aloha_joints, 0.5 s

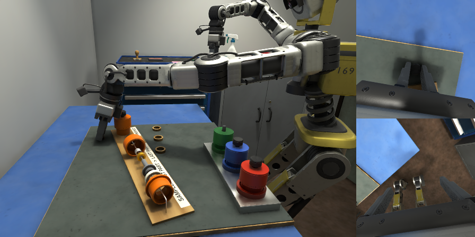R joints 137 37 -123 110 -56 79 -122, 391 -157 1045, 0 0 -100, 0 -100 0, 110. L joints 78 30 -78 37 69 -70 31, 660 365 848, 28 12 -95, 39 -92 0, 24. Torso joints 371. Base. Camera 218 941 1170, 28 -89 -35, -95 -30 3
[1.363, 0.517, -1.354, 0.639, 1.210, -1.222, 0.544, 0.22, 2.394, 0.653, -2.148, 1.913, -0.977, 1.375, -2.130, 1.00, 0.371, 0.000, 0.000, 0.000]

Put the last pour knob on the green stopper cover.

[1.415, 0.547, -1.390, 0.690, 1.245, -1.262, 0.553, 0.00, 2.394, 0.653, -2.147, 1.914, -0.977, 1.376, -2.129, 1.00, 0.371, 0.000, 0.000, 0.000]
